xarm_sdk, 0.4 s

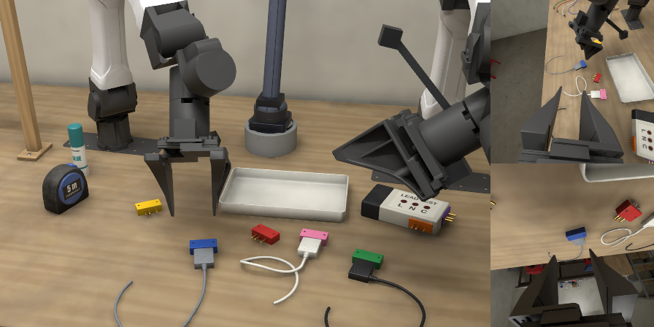R 345 -31 62, 57 15 -81, -24 97 1, 58. L 384 189 200, 8 -80 -59, -93 15 -32, 36. Camera 1087 267 554, -85 -25 -47, -27 96 -2
right.set_servo_cartesian([344.8, -31.1, 62.1, 179.0, 36.0, -166.9])
right.set_gripper_position(658)
left.set_servo_cartesian([384.1, 188.7, 200.5, -151.4, -47.4, -120.8])
left.set_gripper_position(408)

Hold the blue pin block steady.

right.set_servo_cartesian([346.1, -21.0, 44.5, 179.9, 35.0, -162.7])
left.set_servo_cartesian([383.9, 188.6, 200.3, -151.4, -47.4, -120.7])
